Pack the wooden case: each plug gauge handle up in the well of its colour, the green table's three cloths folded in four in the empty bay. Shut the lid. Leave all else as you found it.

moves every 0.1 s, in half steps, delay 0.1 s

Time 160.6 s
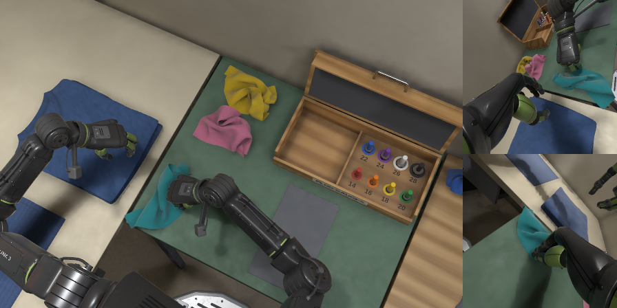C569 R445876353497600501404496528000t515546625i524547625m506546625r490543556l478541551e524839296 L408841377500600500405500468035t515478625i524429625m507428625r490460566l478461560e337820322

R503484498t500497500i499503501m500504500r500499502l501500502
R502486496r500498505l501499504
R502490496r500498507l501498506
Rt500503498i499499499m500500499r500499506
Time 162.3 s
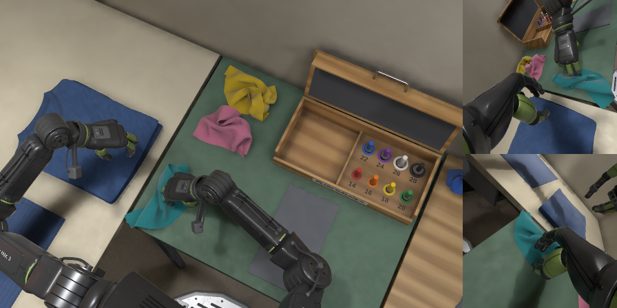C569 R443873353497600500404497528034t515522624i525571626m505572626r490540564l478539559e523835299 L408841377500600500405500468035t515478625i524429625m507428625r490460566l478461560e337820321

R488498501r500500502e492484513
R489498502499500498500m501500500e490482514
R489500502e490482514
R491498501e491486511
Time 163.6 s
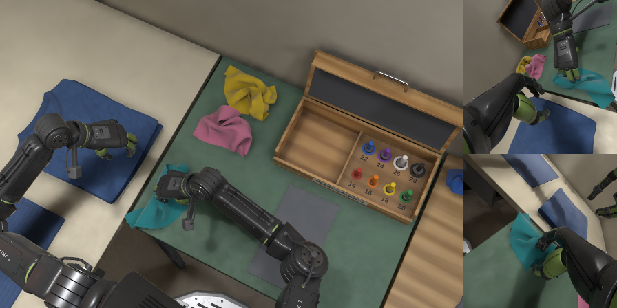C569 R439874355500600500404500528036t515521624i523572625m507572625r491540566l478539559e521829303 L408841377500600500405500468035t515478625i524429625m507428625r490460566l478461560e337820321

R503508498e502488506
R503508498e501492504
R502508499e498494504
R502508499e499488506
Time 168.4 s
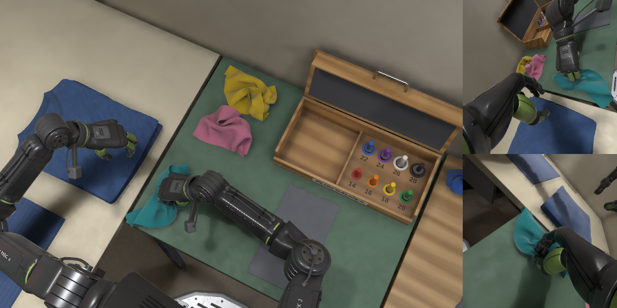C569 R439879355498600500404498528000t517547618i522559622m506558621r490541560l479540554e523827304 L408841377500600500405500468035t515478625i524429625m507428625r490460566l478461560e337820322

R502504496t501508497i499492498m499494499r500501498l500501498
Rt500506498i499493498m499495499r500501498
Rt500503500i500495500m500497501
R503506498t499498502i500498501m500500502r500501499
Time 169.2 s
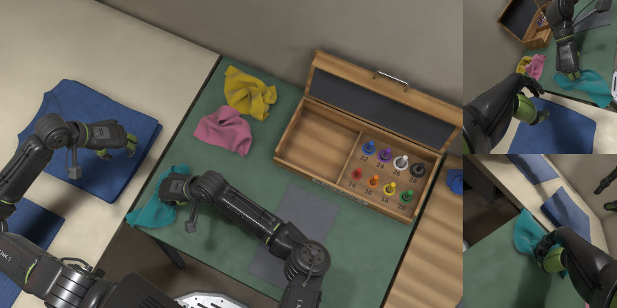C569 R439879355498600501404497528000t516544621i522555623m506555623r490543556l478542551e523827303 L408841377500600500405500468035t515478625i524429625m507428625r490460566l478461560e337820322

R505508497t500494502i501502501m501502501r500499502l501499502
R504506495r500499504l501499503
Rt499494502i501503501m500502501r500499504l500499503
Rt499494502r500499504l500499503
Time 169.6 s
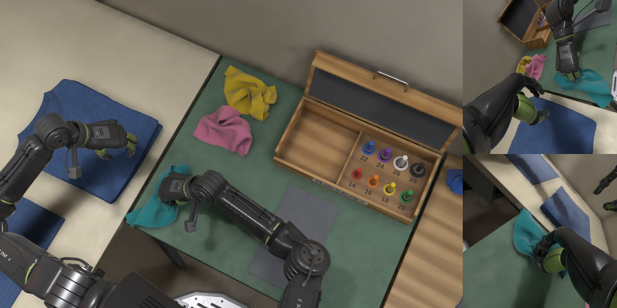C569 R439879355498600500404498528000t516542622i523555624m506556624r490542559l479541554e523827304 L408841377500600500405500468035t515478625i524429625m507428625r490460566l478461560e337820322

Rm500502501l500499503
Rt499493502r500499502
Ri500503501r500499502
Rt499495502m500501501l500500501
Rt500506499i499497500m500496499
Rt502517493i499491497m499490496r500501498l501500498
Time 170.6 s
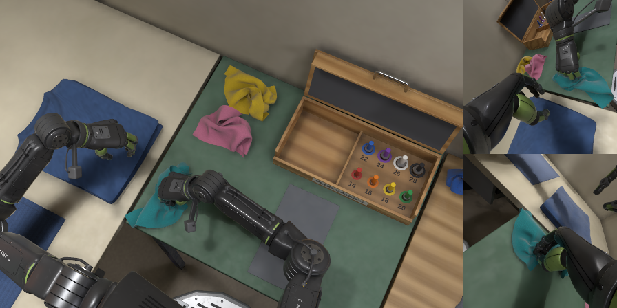C569 R439879355498600501404498528000t516550619i524553624m505549621r490540561l479540555e523827304 L408841377500600500405500468035t515478625i524429625m507428625r490460566l478461560e337820322

Rt503520489m500492496r500500497l500501498
Rr500501497l500501498
Ri495487495m500491496l500501498
Rt503520488i495486494
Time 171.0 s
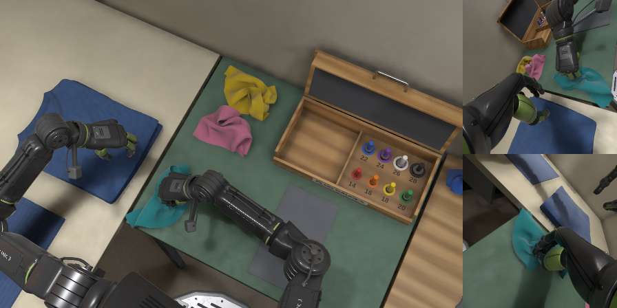C569 R439879355498600501404498529000t516551619i525553623m505548621r491541558l479541552e523827304 L408841377500600500405500468035t515478625i524429625m507428625r490460566l478461560e337820322

R504506495r499501499
Rt504521488l500500499
Rr499501499
R502498499500500500500r500501499
R503500498i496485493
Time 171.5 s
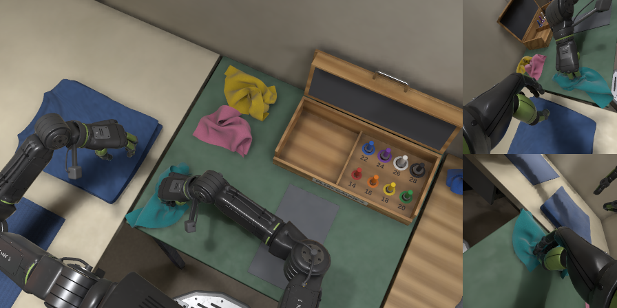C569 R439879355498600500404498528000t515552619i523553624m504546621r490542556l478542551e523827304 L408841377500600500405500468035t515478625i524429625m507428625r490460566l478461560e337820322

R505500497m501492495
hold
Ri501481492
R501498497
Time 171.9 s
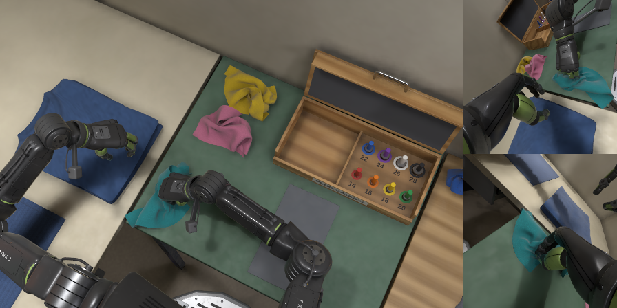C569 R439878355497600500404497528000t515551620i518557625m505546621r490543556l478542551e523827303 L408841377500600500405500468035t515478625i524429625m507428625r490460566l478461560e337820322

hold
hold
hold
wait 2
R501494497t504516491i503482493m500495497r500500501l500500501
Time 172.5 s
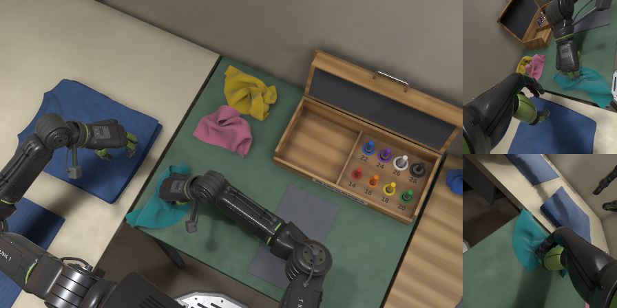C569 R439878355498600500404498528000t515551620i517557626m505546621r490543556l478542551e524827303 L408841377500600500405500468035t515478625i524429625m507428625r490460566l478461560e337820322

R501486497t502500499i504491496m501504501r500498503
R501478497500494500500t500483504i503504500m501515504r500498506l501498504
R501476497500488500500t499477505i501510501m500515504r500497506l501498507
R498478494501480502500i500509500m501516504r500499507
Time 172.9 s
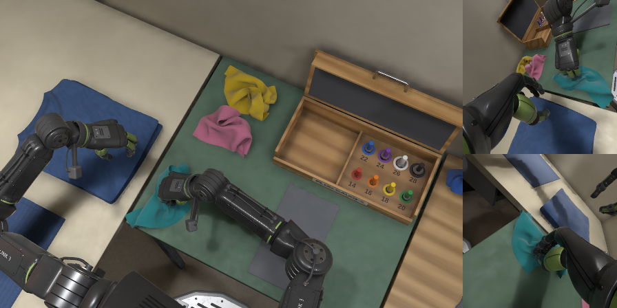C569 R439875355498600500403498525000t517547620i523557625m505552622r490541560l478540553e524825304 L408841377500600500405500468035t515478625i524429625m507428625r490460566l478461560e337820322

R498480489500472500500t499488502e488482511
R498484487500468500500i500502500r500501503l500500502e486474515
R498488487500468500500e485480513
R498490487500468500500
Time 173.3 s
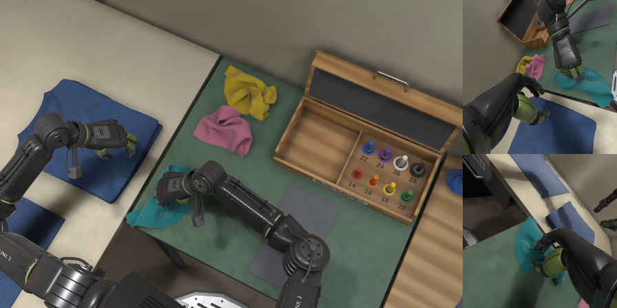C569 R439872353498600500400498508020t515529624i524564625m506564625r490540565l479540558e522822306 L408841377500600500405500468035t515478625i524429625m507428625r490460566l478461560e337820322

R498492487500468500500
R499492488500470500500
R499494488500470500500
R499494488502468499500
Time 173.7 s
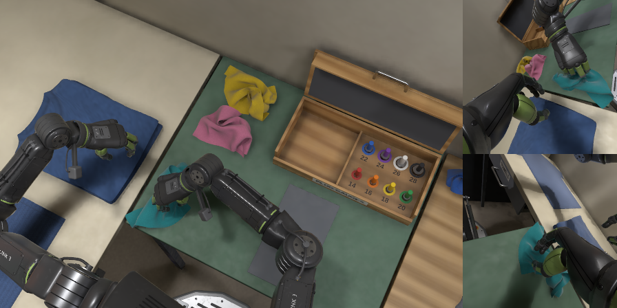C569 R438871351497600500401497484021t515529624i524565626m506565625r490540566l479539559e518821307 L408841377500600500405500468035t515478625i524429625m507428625r490460566l478461560e337820322

R498494487502468499500
R499492488500472500500
R498494489499476498500
R500496493499482498500
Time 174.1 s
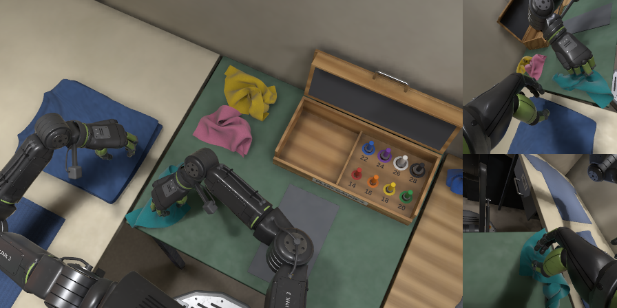C569 R438870349498600499409497459021t515529624i524565626m506565625r490540566l479539559e513820309 L408841377500600500405500468035t515478625i524429625m507428625r490460566l478461560e337820322

R500496493500488500500
R502496496500494500500
hold
hold
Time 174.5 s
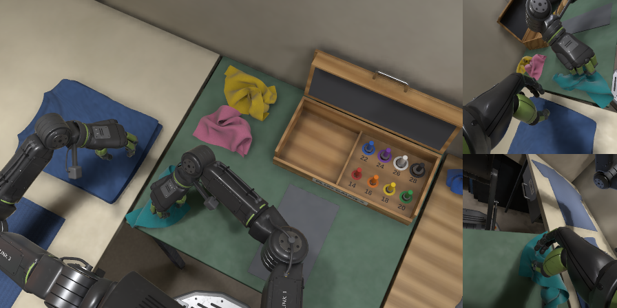C569 R438869348498600499412498452021t515529624i524565626m506565625r490540566l479539559e510819309 L408841377500600500405500468035t515478625i524429625m507428625r490460566l478461560e337820322

hold
Rt500499500i500502500
Rt500490502i500512502m500507501r500500503l500499501
Rt500476502i499527502m500519502r499501525l502496513
Rt500467500i498532500m499531502r496526550l499509538
Rt500469497i497528496m498533499r496552552l495542547
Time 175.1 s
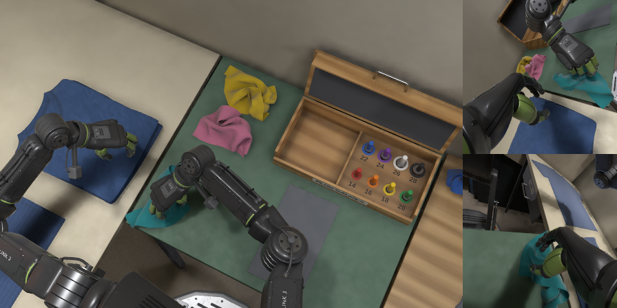C569 R438869348498600499412498452051t515514626i524584628m506577627r490538581l480536567e510819310 L408841377500600500405500468035t515478625i524429625m507428625r490460566l478461560e337820322

Rt500479497i498516496m498524498r498564530l491566529
Rl494553507
Rl499526494
Rr501507498l500509496
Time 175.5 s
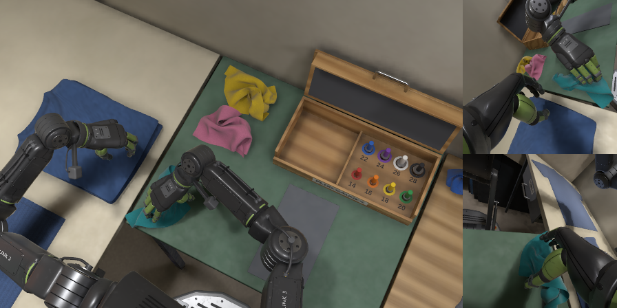C569 R438869348498600499412498452096t515488623i521602625m504606626r487603623l472598606e510819310 L408841377500600500405500468035t515478625i524429625m507428625r490460566l478461560e337820322

Rl500504498
hold
Rl500502499
hold
Rt500509502i500497501m500495500r500495500l500498501
Rt500517501i500490500m500488499r500488500l500491505
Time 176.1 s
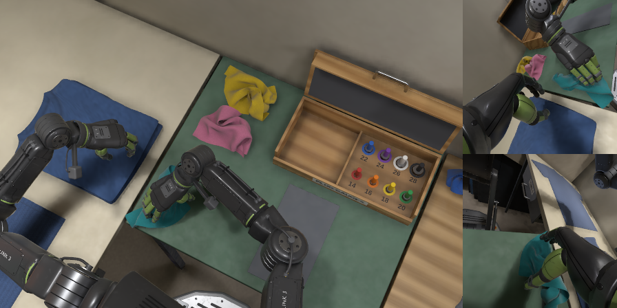C569 R438869348498600499412498452096t515487623i521603625m504606626r488607621l472605602e510819310 L408841377500600500405500468035t515478625i524429625m507428625r490460566l478461560e337820322

R501500497t500516501i500490500m500489500r500488500
Rt500512500i500491499m500488500r500488500l500494503
Ri500491499m500488500r500488500l501490503
Ri500501500m500497500r500494500
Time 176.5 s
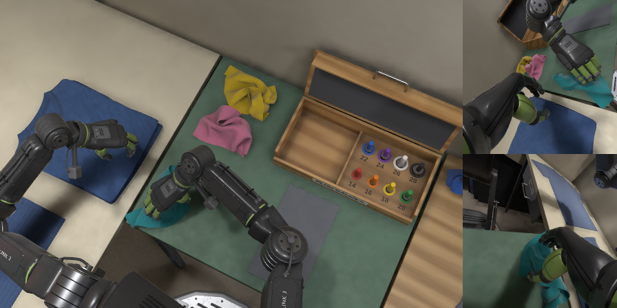C569 R438870348498600499412498452071t515505624i521591625m504592625r488592622l472595607e510819310 L408841377500600500405500468035t515478625i524429625m507428625r490460566l478461560e337820322

Rt500512500i500496500m500499500r500495500
Rt500504500i500496500m500496500r500497500l500497500
Rt500509500i500493500m500496500l500498500
Rt500497500i500497500
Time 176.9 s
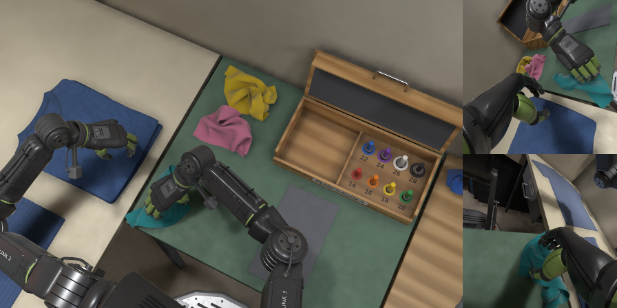C569 R438870348498600499412498452058t515513624i521585625m504586625r488585622l473586609e510819310 L408841377500600500405500468035t515478625i524429625m507428625r490460566l478461560e337820322

Rm500498500
R502500496t500496500
hold
R502502496
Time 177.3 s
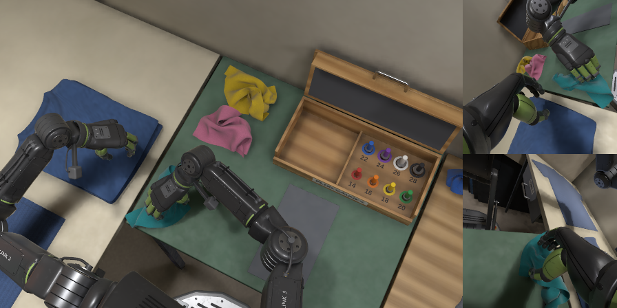C569 R438870348498600499412498452057t515511624i521583625m504584625r488584622l473586609e510819309 L408841377500600500405500468035t515478625i524429625m507428625r490460566l478461560e337820322

R501504497
R501504497
R499504496
R502504496
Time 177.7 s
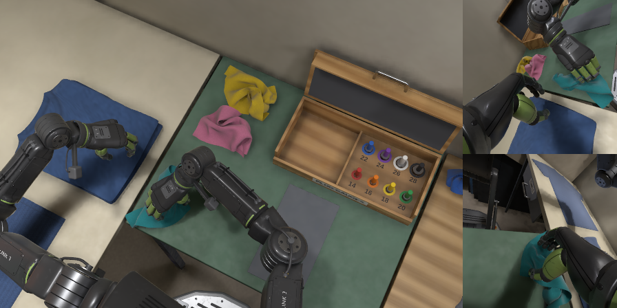C569 R438871348498600499412498452058t515511624i521583625m504583625r488584622l473586609e510820309 L408841377500600500405500468035t515478625i524429625m507428625r490460566l478461560e337820322

R502502496
R501502497502500499500
R501504497
R501504497
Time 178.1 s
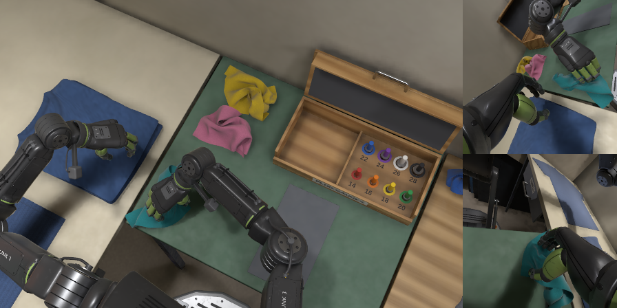C569 R438872348499600499412498452058t515511624i521583625m504583625r488584622l473586609e510821309 L408841377500600500405500468035t515478625i524429625m507428625r490460566l478461560e337820322

hold
R501500497
R502500496
hold
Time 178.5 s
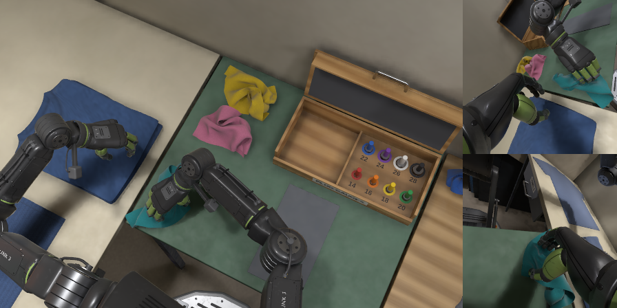C569 R438873348499600499412499452058t515511624i521583625m504583625r488584622l473586609e509821309 L408841377500600500405500468035t515478625i524429625m507428625r490460566l478461560e337820322

hold
R501498497
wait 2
R501500497
R501502497
R501504497
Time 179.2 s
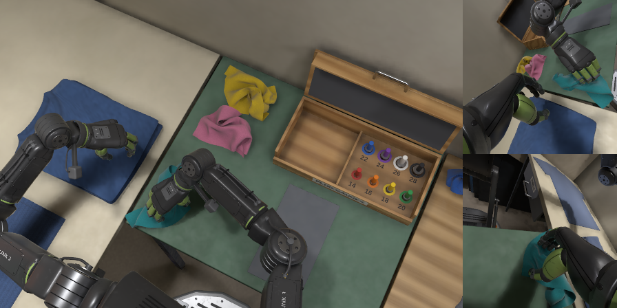C569 R438874348499600499412499452058t515511624i521583625m504583625r488584622l473586609e510821309 L408841377500600500405500468035t515478625i524429625m507428625r490460566l478461560e337820322

R501506497
R501508497
R501508497
R501506497
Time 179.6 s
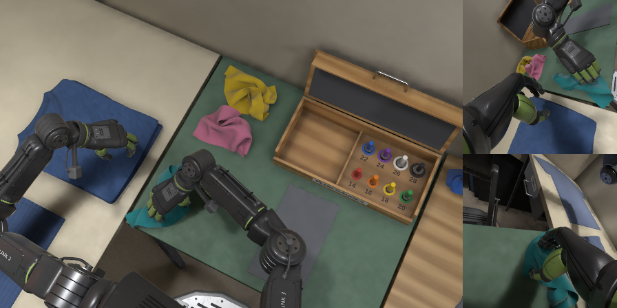C569 R438876348499600499412499452058t515511624i521583625m504583625r488584622l473586609e509822309 L408841377500600500405500468035t515478625i524429625m507428625r490460566l478461560e337820322

R501506497e494496502
R502508499
R502508499501500502500
R501508497
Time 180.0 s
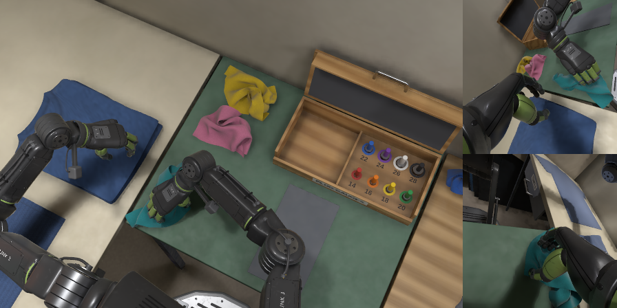C569 R438878348499600499412498452058t515511624i521583625m504583625r488584622l473586609e509822309 L408841377500600500405500468035t515478625i524429625m507428625r490460566l478461560e337820322

R502506499
R501498497
hold
hold
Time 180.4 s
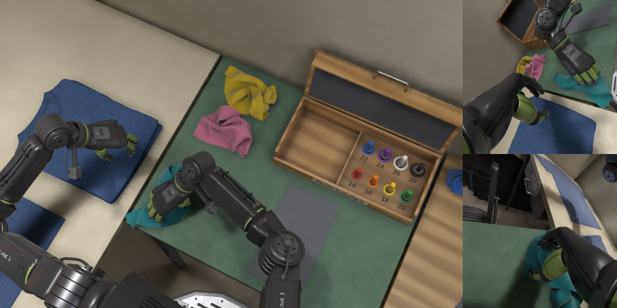C569 R437878348498600500412498452058t515510624i521583625m504583625r488584622l473586609e508823308 L408841377500600500405500468035t515478625i524429625m507428625r490460566l478461560e337820322

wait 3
R503498498
R503500498
R501504497
R501504497
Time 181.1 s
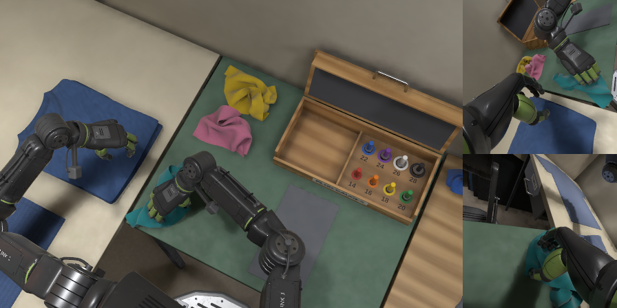C569 R438878348498600500412498452057t515511624i521583625m504583625r488584622l473586609e509823308 L408841377500600500405500468035t515478625i524429625m507428625r490460566l478461560e337820322

hold
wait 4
R502504496500500500500
hold
hold
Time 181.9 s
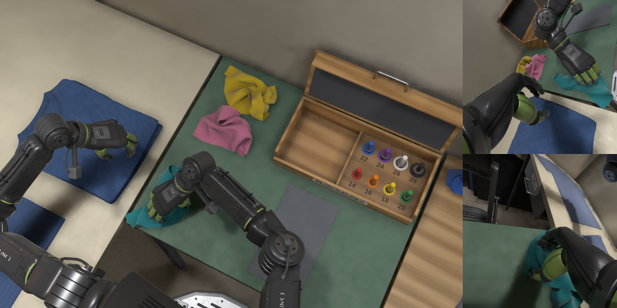C569 R437878348499600500412499452058t515510624i521583625m504583625r488584622l473586609e508823308 L408841377500600500405500468035t515478625i524429625m507428625r490460566l478461560e337820322

R502504499500500500500
hold
Rm499499500
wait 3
Rt499505500i500495500m500495500r500495500l500494500
Rt500505500
Rr500495500l500496500
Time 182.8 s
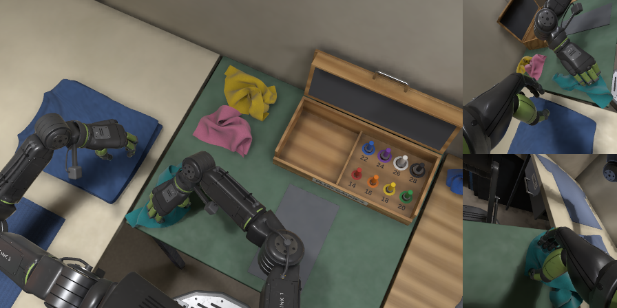C569 R437878348499600500412499452057t515511624i521583625m504582625r488583622l473584609e508823308 L408841377500600500405500468035t515478625i524429625m507428625r490460566l478461560e337820322

Rt500503500i500499500m501500500r499495500l500496500
Rt501518498i500492499m500496499r499495500
R502504496t502530494i500485498m500493498
Rt502533492i500483497m500491498r500497500l500498500
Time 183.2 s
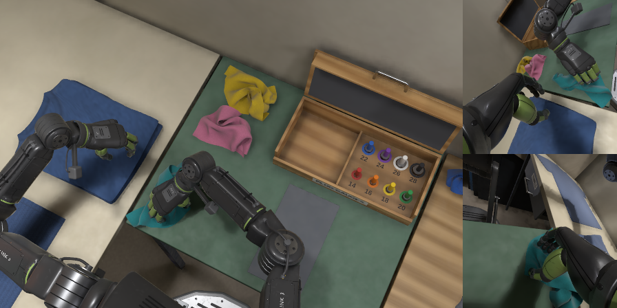C569 R438878348499600500412499452052t515513624i521580625m504579625r487577622l473578609e508823308 L408841377500600500405500468035t515478625i524429625m507428625r490460566l478461560e337820322

Rt501521495i500488498m500492499r500494500l500494500
Rt500502500m500494500r500492500l500491500
Rt499492504i500499501m500496501r500491500l500491500
Rt499490504m500497501r500492500l500493500
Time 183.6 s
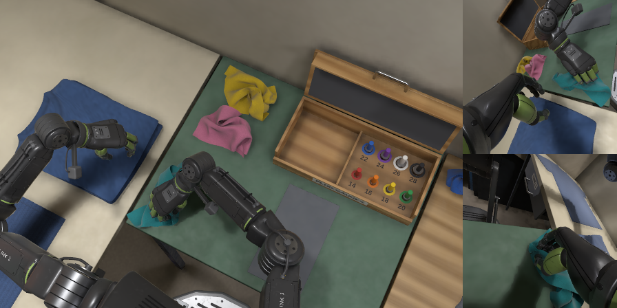C569 R437879348499600500412499452008t517543619i521563623m504569623r487571622l472572609e508823308 L408841377500600500405500468035t515478625i524429625m507428625r490460566l478461560e337820322

Rt499491503i500503502
Rt499494502r500496500l500497500
Rt499495502m500499501l500498500
Rl500498500
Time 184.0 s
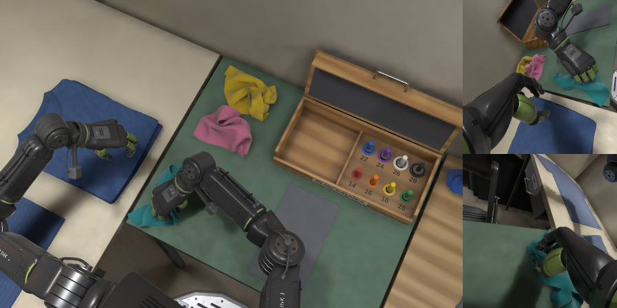C569 R437879348498600500412499452017t516533622i521563624m504566624r487563622l472565609e508823308 L408841377500600500405500468035t515478625i524429625m507428625r490460566l478461560e337820322

Ri500502501m500499501r500498500l500498500
Rt500496501m500499500
Rt500494501i500503501m500501500r500503500l500503500
Rt500492501i500506501m500505500r500509500l500509500
Rt499490501i500508500m500507500r501510500l500511500
Rt499490501i500509500r500509500l500509500
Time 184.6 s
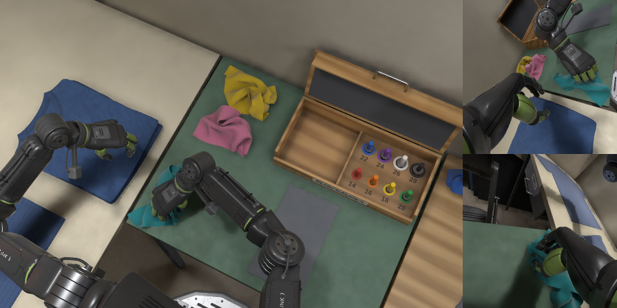C569 R437878348498600500412499452021t515530623i521564625m504567625r487564622l472566609e508823308 L408841377500600500405500468035t515478625i524429625m507428625r490460566l478461560e337820322

Rt500490501i500508500r500505500
Rt500490501i500505501
Rt500490501
Rt500491501
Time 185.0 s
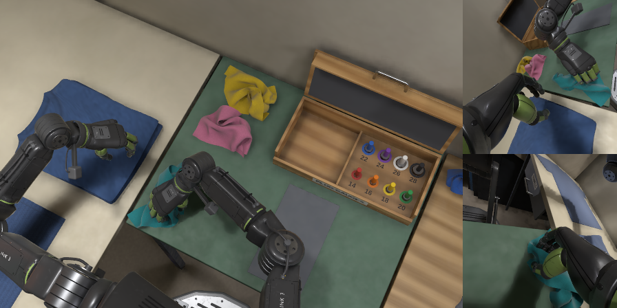C569 R437878348499600500412499452033t515525624i521573625m504572625r487573622l472575609e508823308 L408841377500600500405500468035t515478625i524429625m507428625r490460566l478461560e337820322

Rt500492501
Ri501502500
hold
hold
Rt500499500i500499500r500495500l500495500
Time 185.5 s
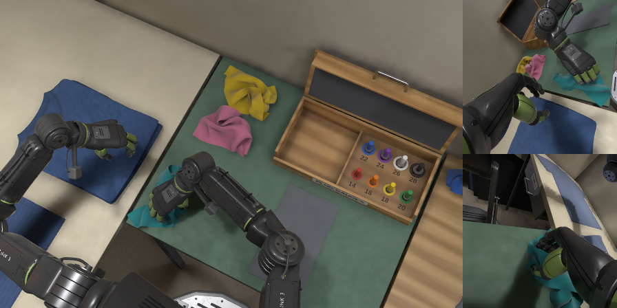C569 R437878348499600500412499452039t515520624i522575625m504572625r487573622l472575609e508823308 L408841377500600500405500468035t515478625i524429625m507428625r490460566l478461560e337820322

Rt500508499i499495500m500498500
Rt501521495i499489498m500495499
Rt503533490i499482496m500492498
Rt503532488i499479494m500490497r500498500l501498500
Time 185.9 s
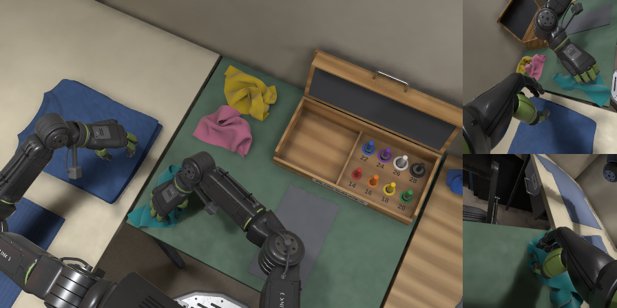C569 R437878348499600500412499452030t515527623i521573625m504570625r487568622l472570609e508823308 L408841377500600500405500468035t515478625i524429625m507428625r490460566l478461560e337820322

Rt502519492m500491498r500495500l501495500
Rt500505499i500492498r500494500l500494500
Rt500499502i500495500m500498501r500494500l500494500
Rt499495503i500497500r500496500l500496500
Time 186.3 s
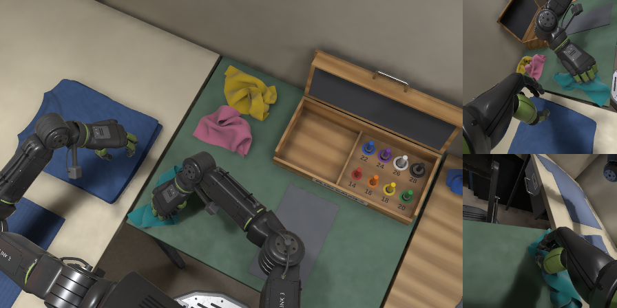C569 R438879348498600500412499452000t517547618i520561623m504561623r487563622l472565609e508823308 L408841377500600500405500468035t515478625i524429625m507428625r490460566l478461560e337820322

R501502497t499493503i500498500r500496500l500496500
Rt499492503i500500501m500500501r500497500
Rt500492503i501501501
Rt500494502i501502501m500501501
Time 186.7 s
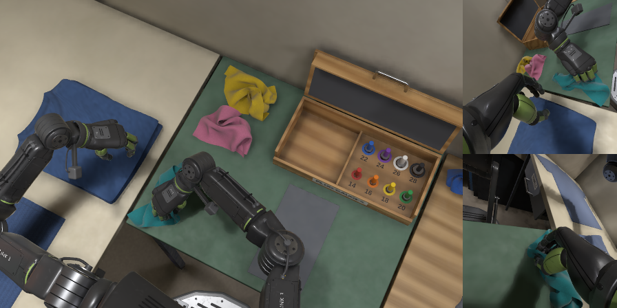C569 R437879348498600500412498452006t515539622i520559624m504561624r487559622l472560609e508823308 L408841377500600500405500468035t515478625i524429625m507428625r490460566l478461560e337820322

Rr500499500l500499500
Rt500496501i500502501
R503502498t500504499i500498500m500499500r500499500
Rt501516494i499492498m500495499
R503502498t503528487i499486495m501492497
Rt503526487i499485494m501492497r500499500l500499500
